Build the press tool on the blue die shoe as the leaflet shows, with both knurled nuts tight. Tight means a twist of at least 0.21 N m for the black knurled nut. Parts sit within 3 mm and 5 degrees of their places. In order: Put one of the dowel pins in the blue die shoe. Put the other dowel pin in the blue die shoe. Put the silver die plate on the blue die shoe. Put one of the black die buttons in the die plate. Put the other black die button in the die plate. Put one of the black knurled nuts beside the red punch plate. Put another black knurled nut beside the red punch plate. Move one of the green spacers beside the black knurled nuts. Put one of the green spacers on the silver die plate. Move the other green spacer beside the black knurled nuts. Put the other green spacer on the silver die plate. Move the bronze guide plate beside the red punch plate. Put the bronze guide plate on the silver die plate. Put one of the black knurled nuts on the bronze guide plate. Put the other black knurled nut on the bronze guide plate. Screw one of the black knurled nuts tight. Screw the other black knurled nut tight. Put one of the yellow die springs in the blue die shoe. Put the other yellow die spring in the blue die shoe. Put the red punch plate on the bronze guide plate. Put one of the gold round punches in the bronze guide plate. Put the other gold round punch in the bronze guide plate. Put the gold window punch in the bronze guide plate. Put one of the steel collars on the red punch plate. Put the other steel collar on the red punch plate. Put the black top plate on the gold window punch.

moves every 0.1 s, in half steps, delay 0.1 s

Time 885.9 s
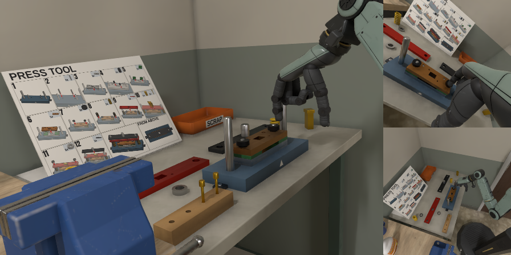C514 R561553450500600500429500570062t519499649i519608650m508552589r487548579e597542361

Rt501509499i501489488
Rt500509493i502491483
Rt501510486i502492487
Rt502510482i501497493
Rt502508487i501496498
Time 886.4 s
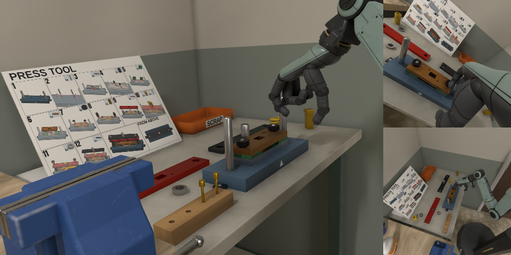C514 R561553450500600500429500570036t520516642i521590633m508552589r487548579e597542361

Ri501496499
Rt500503498
Rt500502499i500498500
hold
hold
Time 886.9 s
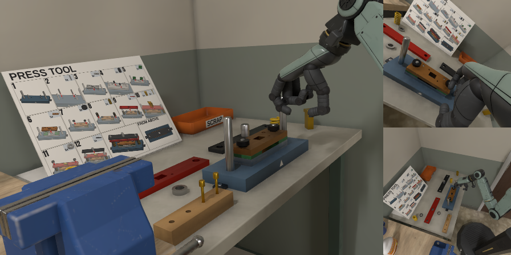C514 R561553450500600500429500570023t522526628i522584630m508552589r487548579e597542361

Rt500502500i500498500m500500499
Ri500501500m500500501
Ri500501500m500500501
Ri500501500
hold
hold
Rm500500499
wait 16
R497486503502494499500
R494476507503486501500
R492484512505478502500
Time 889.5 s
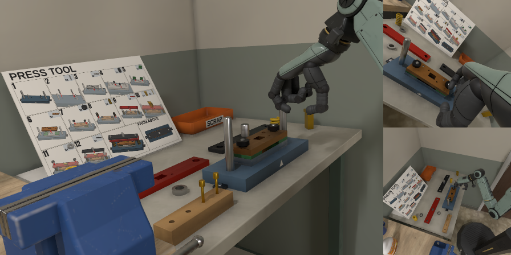C514 R561551451500600501427499568022t522528629i522585630m508552589r487548579e597542362

R489498515507472501500
R489504515507468501500
R487506516507466501500
R487506516508466499500
R487504516508468499500
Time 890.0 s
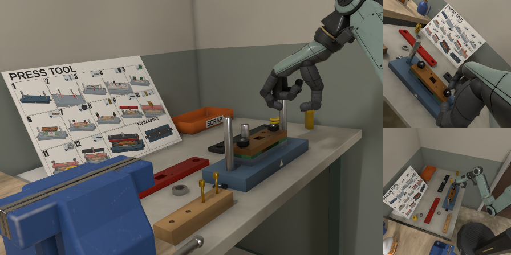C514 R557551455498600507410495544022t522528629i522585630m508552589r487548579e596542370

R487504516509468501500
R487504516509466501500
R487506516508466499500
R488506518509468496500
R487506516509468496500
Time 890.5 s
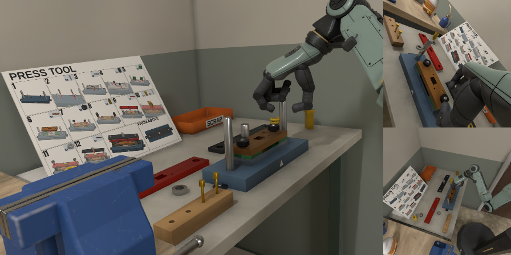C514 R553553460496599516401494510022t522528629i522585630m508552589r487548579e595541380

R487504516509468496500
R487504516509468496500
R487504516509468496500
R488504513507472497500
R490506513507476497500
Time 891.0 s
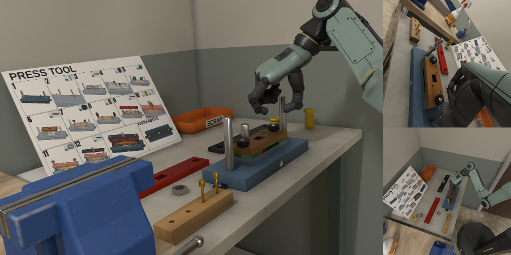C514 R550554464493597522402498482022t522528629i522585630m508552589r487548579e593539387

R493516509506484498500
R497524503504492498500
R498518501502496499500
R500508500
hold
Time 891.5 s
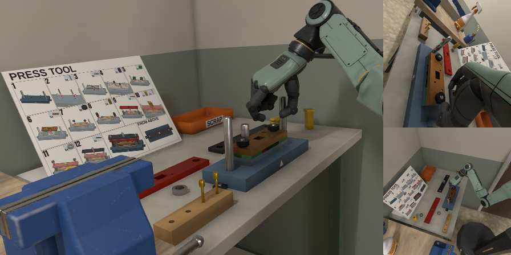C514 R548558466492597525404500471022t522528629i522585630m508552589r487548579e592538389

hold
hold
R499514498
R499526498
R499526498
R500518500
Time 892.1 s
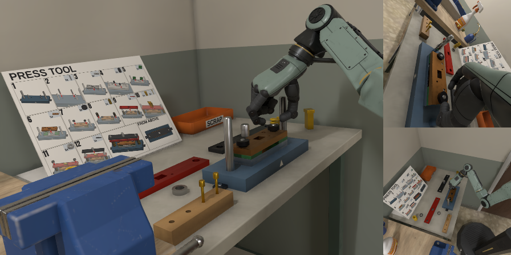C514 R548561466492597525404500471022t522528629i522585630m508552589r487548579e593539388

R500510500
hold
hold
Rt500502500i500498500
Rt500505500i500495500
hold
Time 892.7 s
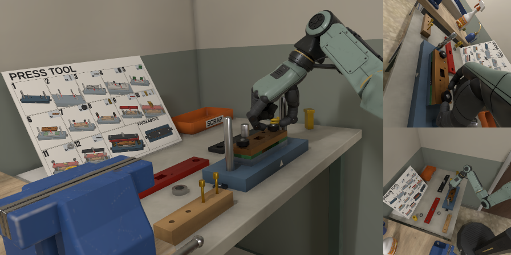C514 R548563466492597525404500471020t522529629i523584630m508552589r487548579e593539387

Ri501495500
Rt500497500i501495500
Ri501495500
Ri500495500
Rt500503499i500497498
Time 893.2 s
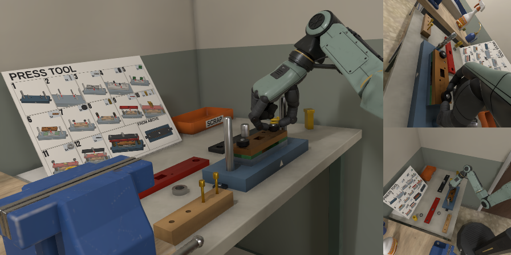C514 R548563466492597525404500471016t522529629i524577631m508552589r487548579e593539387

R502500499t501510497i501492496m500500497r500500497
Rt502516495i503487493m500500496r500500496
Rt502516494i503485492m500500496
Rt501517494i503483492m500500496r500500497
R499500498498502501500m500500496r500500497
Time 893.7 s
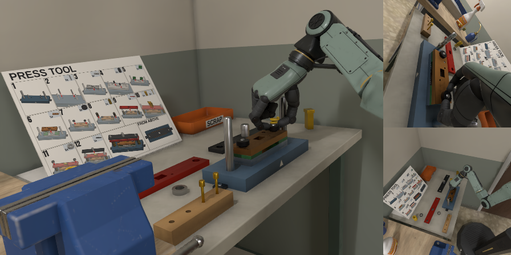C514 R548563466493597525404500471011t522533628i524576630m508552585r487548575e593539387

R500500500498514501500m500500496r500500497
R500502500500526500500m500500496r500501497
R500502500500534500500t503516492m500500496r500501497
R500502500500536500500
R501500502501536502500m500501497r500501497
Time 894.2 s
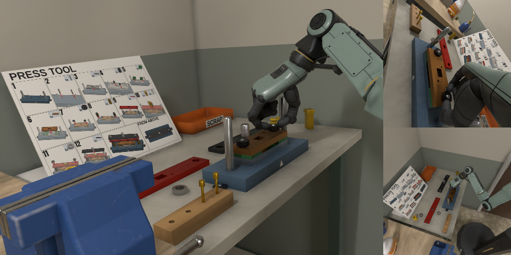C514 R549563466498597525400500492010t519534629i524575630m508553578r487549571e593540382

R501500502501536502500
R501500502500536500500
R501500502502536499500m500501499r499502499
R501500502502538499500
R503500501500538500500
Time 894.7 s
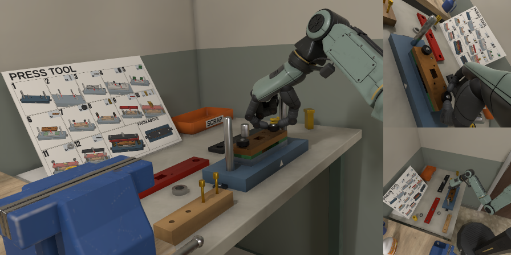C514 R549563466507597524403501524011t518534629i524575630m508554576r486551568e594542374

R503502503501538502500t508516491i503484492
R503502503503538501500
R503502501502538499500
R503502501500538500500
R503502501500538500500
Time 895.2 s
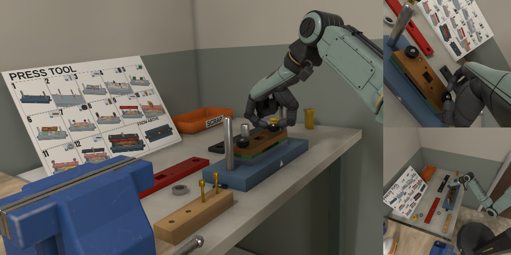C514 R549563466515597521418500558011t517535630i525575630m508554575r486552567e595542367

R503502501500538500500
R504502500500538500500t511517491
R505502502500536500500
R505502502500526500500
Rt514517490
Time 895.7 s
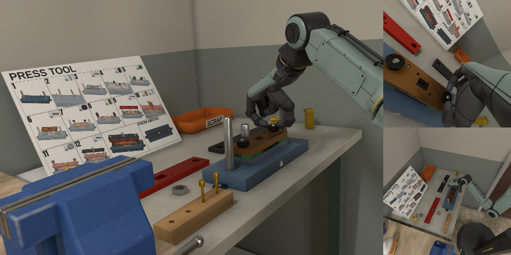C514 R550563466520597516437500578011t516535630i525575631m508554575r486552567e595542366

hold
hold
R499500498500500500500
hold
hold
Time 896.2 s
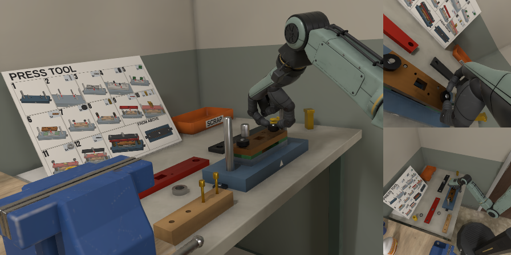C514 R550563466521597516438500579011t518534630i525575630m508554575r486552567e594542366

hold
Rt509516492i501486494
Rt504507497i500494498
Rt500499500i501500500
Ri501501500
Rt500499500
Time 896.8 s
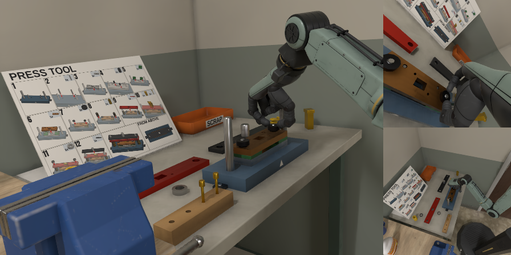C514 R550563466520597516439500579012t518534630i525576630m508554575r486552567e594542366

Rt500498500i500501500
Rt501497500i500502500
Rt501493501i499508500m500499503r500499502
Rt503495500i498509500m500498508r501497507
Rt503499499i498505500m500498509r501497508
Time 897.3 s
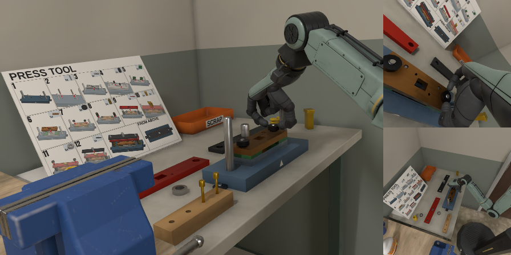C514 R550563466520597515439500579020t519528630i524582630m508554577r486551569e594542366

Ri499500500m500499509r500498508
R500500500500488500500t501502499m500500506r500499505
R499502498500474500500r500500503
R499502498500468500500m500501502r500500502
R499502498500466500500
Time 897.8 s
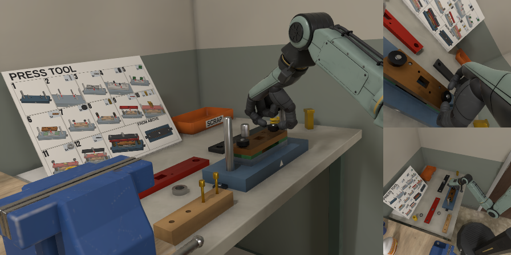C514 R550563466518597518429500571020t522529629i523584630m508552588r487548579e595542366

R500500500500464500500m500500501
R500500500500464500500
R500500500498466501500
R500500500498466501500
R500500500500464500500
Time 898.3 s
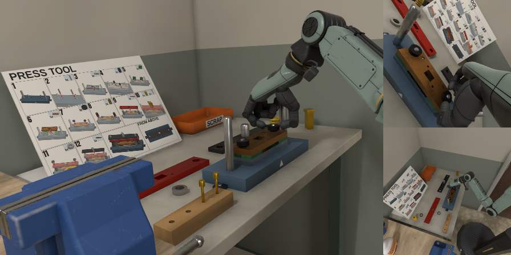C514 R549563466512597523410500543019t522529629i523584630m508552590r486548580e595542368

R500500500500466500500
R500500500498466501500
R500500500498466501500
R500500500498466501500
R500500500500464500500
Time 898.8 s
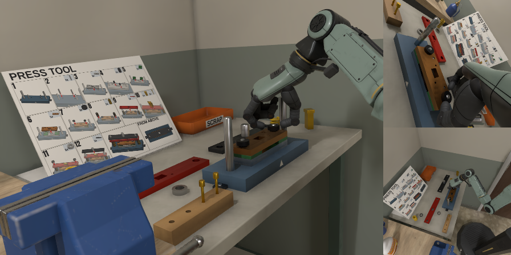C514 R549563466503597526401500511019t522529629i523584630m508552590r486548580e594541375

R501500502500464500500
R500502500498466501500
R500500500497466499500
R500500500499466498500
R500500500500478500500
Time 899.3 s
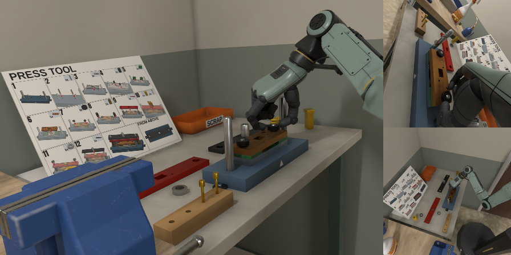C514 R548563466494597525403500477019t522529629i523584630m508552590r486548580e593540384

hold
hold
Rt501501500i500499500
Rt500504500i500495500
Rt500505500
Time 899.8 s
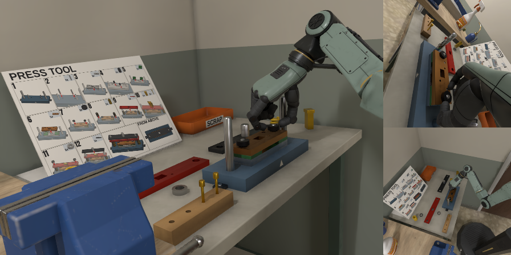C514 R548563466492597525404500471019t522530629i523583630m508552590r486548580e593539387

Ri500495500
Rt500498500i500495500
R500500500i500495500
Ri500495500
Rt500502499i500498499
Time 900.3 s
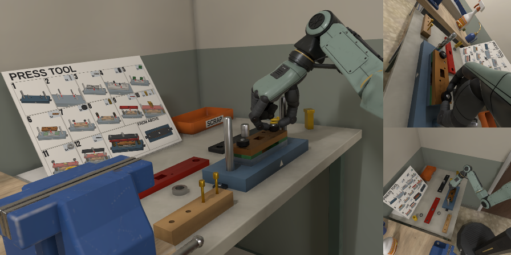C514 R548563466492597525404500471014t522530629i524575631m508552589r486548580e593539387

Rt501510497i501493496m500500497r500500498
Rt502516494i503487493m500500496r500500496
Rt502517493i503485492
Rt502517493i503483491m500500496r500500496
Rt502517493i503482491m500500496r500500497
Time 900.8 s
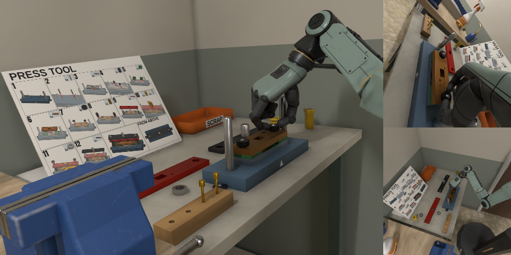C514 R548563466492597525404500471011t522534629i524575631m508552586r486548576e593539387

R500500500500508500500m500500496r500500497
R500502500500518500500t502517492m500500496r500501497
R500502500500524500500
R500502500500526500500m500500496r500501497
R500502500500526500500
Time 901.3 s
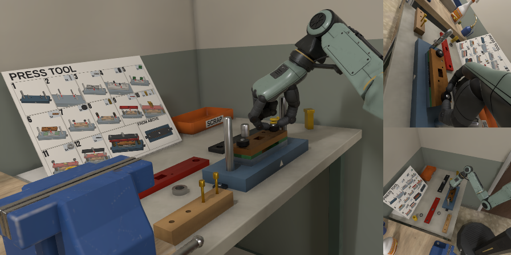C514 R548563466496597525401500484010t520534629i525575631m508553579r486549571e593540384

R501502502500526500500m500501497r500501497
R501502502500528500500
R502502504500528500500t508517491i502482491m500501499r500502498
R500502504500528500500
R502502504502530499500
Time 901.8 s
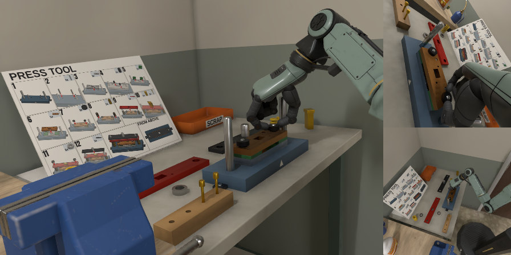C514 R549563465502597525400500507011t516534630i526575631m508554576r486551567e594541378

R502502506502530499500
R502502506500530500500t512518490
R503502507501530502500
R504504509503530501500
R504504509502530499500
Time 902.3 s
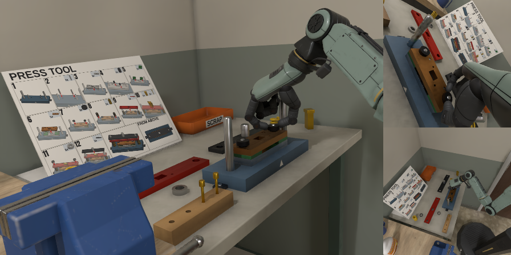C514 R549563465508597524405500530011t516534630i527575631m508554576r486552567e594542372

R505504511500530500500
R505504513500530500500t511518490
R507502512502528499500
R508502514503520501500t504517491
hold
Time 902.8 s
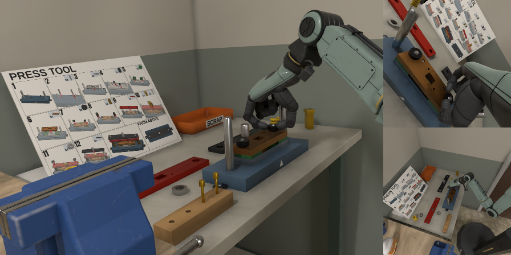C514 R548563464514597522415501552010t521534629i527574630m508554576r486552567e595542367

R510502513500506500500
hold
hold
R503502503500500500500
hold
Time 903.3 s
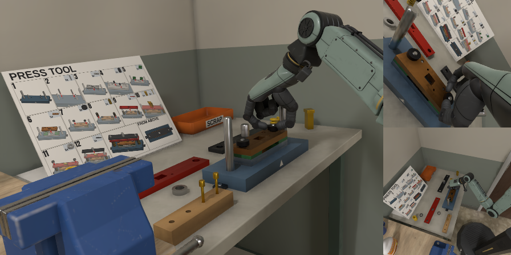C514 R548563464514597522415501553010t520535630i526574631m508554576r486552567e595542366

hold
hold
R500500500500500500500
hold
hold
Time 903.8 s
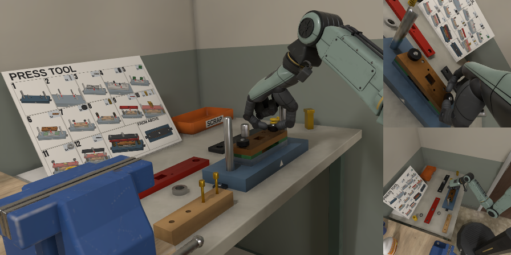C514 R548563464514597521415501553010t520535630i526574631m508554576r486552567e595542366

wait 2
Rt502510496i500490496
Rt500501500i500499500
Rt500499500i500501500
hold
Rt500498500i500502500
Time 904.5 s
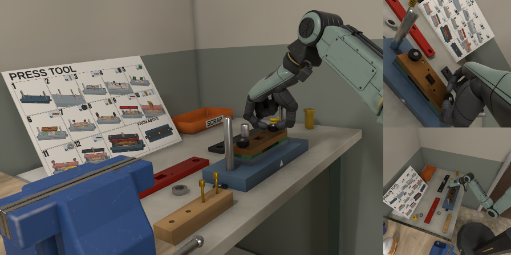C514 R548563464514597521415501553011t520534630i526575631m508554576r486552567e595542366

Rt500498500i500502500
Rt500494500i500505500
Rt501494499i498508499m500499506r500498505
Rt502497499i498506500m500500507r500496508
Rt502500499m500500507r500498509
Ri499501500m500500507r500499507
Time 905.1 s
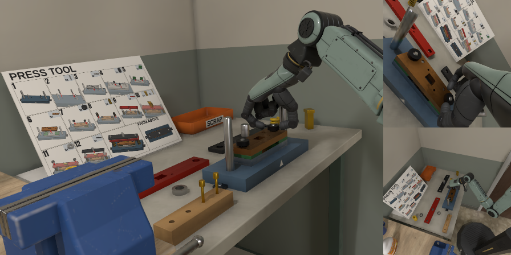C514 R548563464514597521415501553021t520527629i524583630m508553581r487549572e595542366

Rt501501500m500499506
Rm500499505r500500503
hold
Rm500500501r500500501
R503490503500502500500
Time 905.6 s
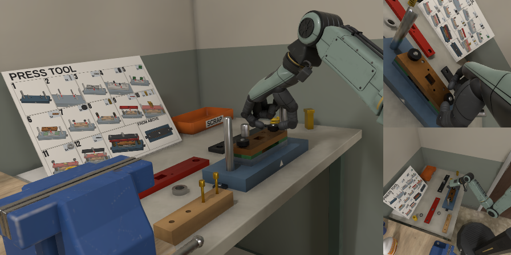C514 R548563464514597521415501553020t522529629i523584630m508552589r486549580e595542366

R506472510500504500500
R503458507498500501500t500499500i499501500
R490456491494494502500
R470468469491488504500
R452486451484480504500i500501500
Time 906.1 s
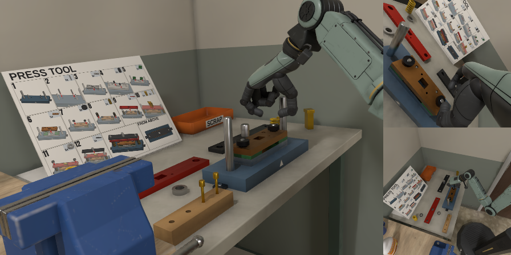C514 R547555463512597519414501551021t522528629i522584630m508552589r486549580e593542371

R443498439481476508500
R439504436480474508500
R443506439482476509500
R450504447484478509500
R461510458486482508500
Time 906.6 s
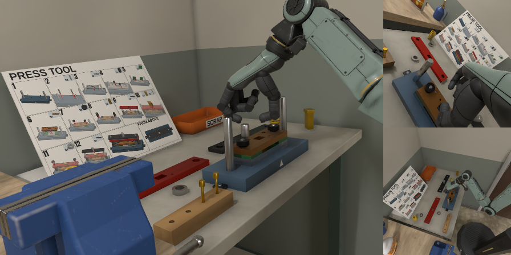C514 R530555445503600504404501529022t522528629i522585630m508552589r486549580e591542373

R478520477492490506500
R489522489495496504500
R497514497
R499506498
hold
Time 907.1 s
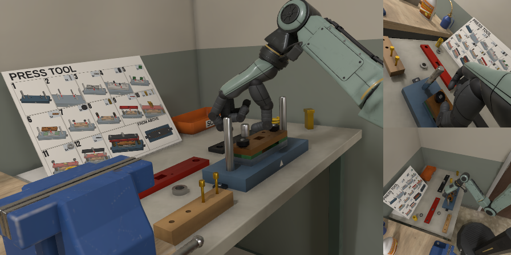C514 R527558441500600500403500524022t522528629i522585630m508552589r486549580e592542371

R500500500
hold
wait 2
R497512493500498500500
R495524487500496500500
R495524489
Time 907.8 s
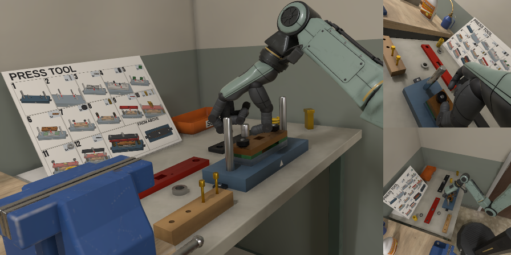C514 R527560440500600500403500523022t522528629i522585630m508552589r486549580e592542370

R499518492500498500500
R498510496
R500504500
hold
Rt500502500i500498500
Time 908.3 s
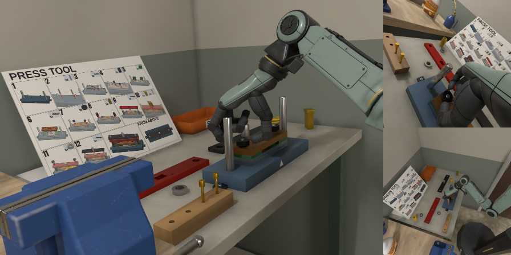C514 R526564439500600500402500522022t522528629i522585630m508552589r486549580e593542368

Rt500505500i500495500
hold
Ri501495500
Ri501495500
Rt500496500i501495500
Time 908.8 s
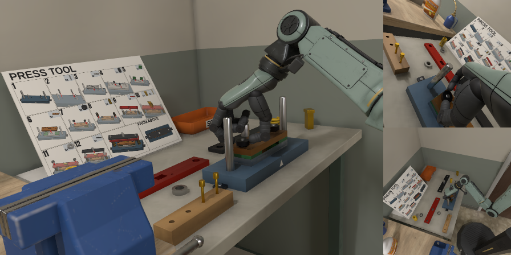C514 R526564439500600500402500522014t522532629i523579630m508552589r486549580e593542368

Rt500496500i500495500
Rt500503499i500497499
Rt501511497i501492496m500500497r500500497
Rt502517494i503486492m500500496r500500496
Rt502516493i503485492m500500496
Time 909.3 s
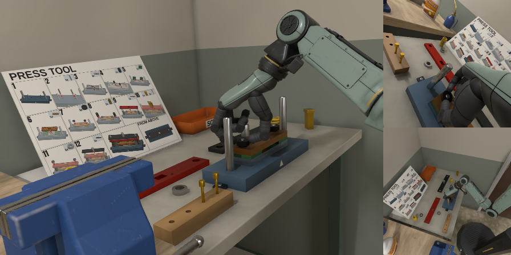C514 R526564439500600500402500522012t522533629i524576630m508552587r486549577e593542368

Rt501518493i503483492m500500496r500500497
R499500498500502500500m500500496r500500497
R500500500500512500500m500500496r500500497
R500500500500524500500t502517492m500500496r500501497
R500500500500530500500m500500496r500501497
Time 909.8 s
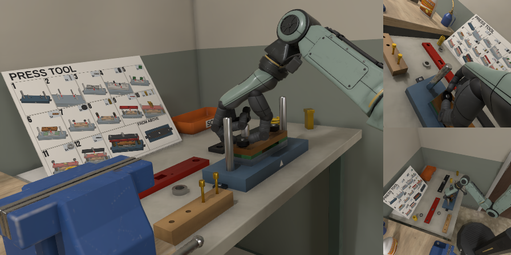C514 R526563439500600500404500529011t521534629i524575631m508552581r487549573e594542367

R500500500501530502500
R501500502501530502500m500501497r500501497
R501500502500528500500
R501500502500518500500
Rt507517492m500501499r500501498
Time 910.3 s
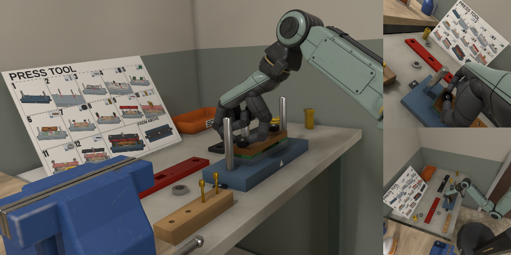C514 R526563439500600500415500552011t518534629i524575631m508553576r486550569e596542362

hold
R503502501502502499500
hold
hold
R501502502500514500500
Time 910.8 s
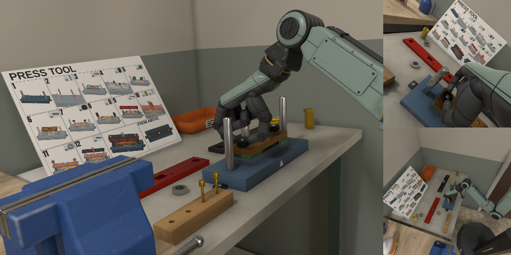C514 R526563439500600501415500553011t518535629i524575631m508554576r486551567e597542361

R503502501500524500500t508517491i503484492
R503502501500526500500
R503502501500528500500
R500502500500528500500
R500502500500526500500
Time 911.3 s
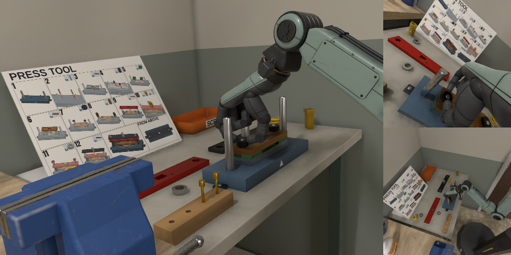C514 R526563439500600501428499569011t518535629i524575631m508554576r486551567e598542359

R501502502500518500500t509517491
hold
hold
R500502500499514498500
R500502500499524498500
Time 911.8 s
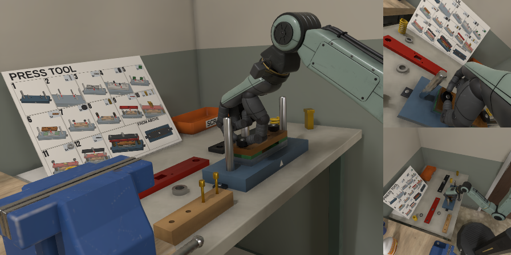C514 R526563439500600501435499576011t517535629i524575631m508554576r486551567e599542358

R500502500498528501500t510517491
R502502499498530501500
R502502499500530500500
R500502500500528500500t512517491i502484492
R500502500500518500500
